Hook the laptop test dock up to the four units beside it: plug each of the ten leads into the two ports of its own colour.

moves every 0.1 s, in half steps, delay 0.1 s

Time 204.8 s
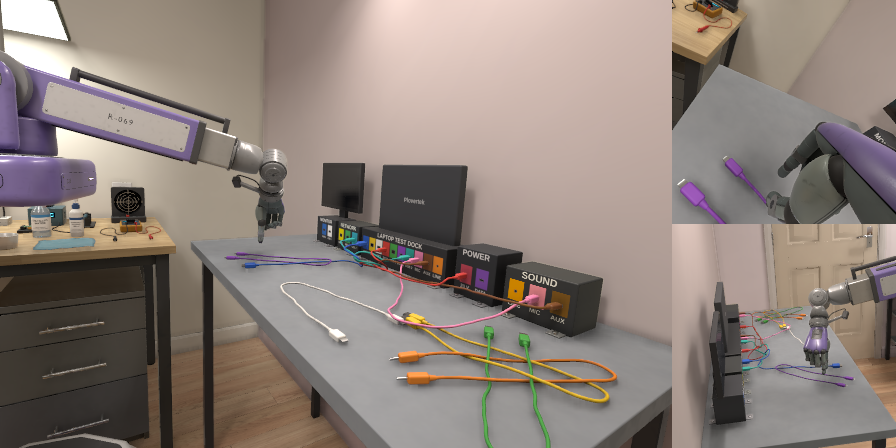C508 R447547499490599496486503599005t515530622i515565623m506536587r491531578l482533570e437491465

R489502507500490500500
hold
hold
hold
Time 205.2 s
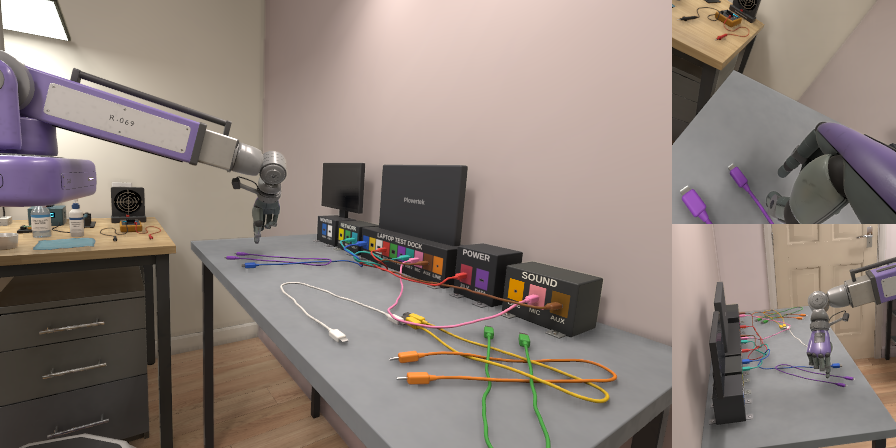C508 R444548501490599495478503597005t515530622i515565623m506536587r491531578l482533570e437492468

R498498499
R497500498
R487508494500504500500
R475516491500506500500
R464524489500508500500
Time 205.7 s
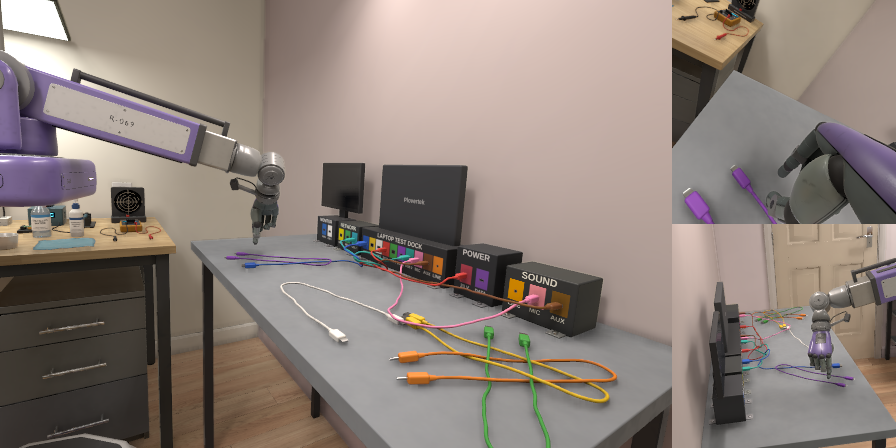C508 R443550501490599495480503598005t515530622i515565623m506536587r491531578l482533570e436493467

R464530489500508500500
R470532491
R478528493503504499500
R486522496
